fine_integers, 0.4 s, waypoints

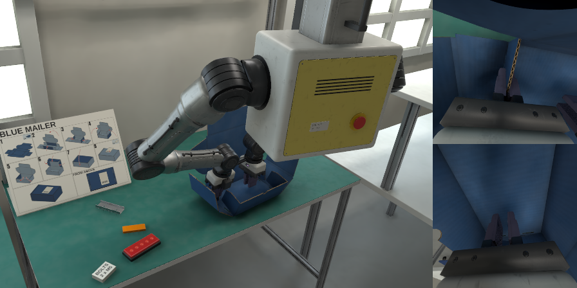R 358 -42 857, 0 0 -100, 95 30 0, 14. L 344 105 849, 19 6 -98, 31 -95 0, 3. Base. Camera -767 589 1733, 80 -34 -49, -35 -93 7
35820,-4163,85683,-18599,-25279,-10,1367,34434,10453,84909,-30573,-4790,-3092,263,0,0,0

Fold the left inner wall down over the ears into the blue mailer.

36272,-8612,91683,-18760,-25195,30,7167,34330,10385,84503,-30663,-4622,-2882,365,7,-2,-6
